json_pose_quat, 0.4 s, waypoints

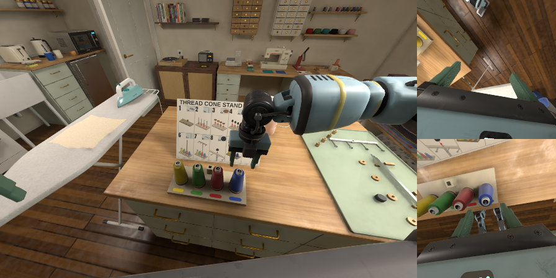R 429 -151 187, -2 2 -100, -22 -98 -2, 60. L 281 396 311, 0 -1 -100, -43 90 0, 110. Base. Camera 147 -8 565, 74 -7 -67, -10 -100 0
{"right": {"position": [0.429, -0.151, 0.187], "rotation": [0.009, -0.994, 0.110, 0.013], "gripper": 0.060}, "left": {"position": [0.281, 0.396, 0.311], "rotation": [0.001, 0.220, -0.976, 0.002], "gripper": 0.110}, "base": [0.000, 0.000, 0.000]}

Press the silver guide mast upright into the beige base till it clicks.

{"right": {"position": [0.428, -0.151, 0.187]}, "base": [-0.020, -0.038, 0.075]}
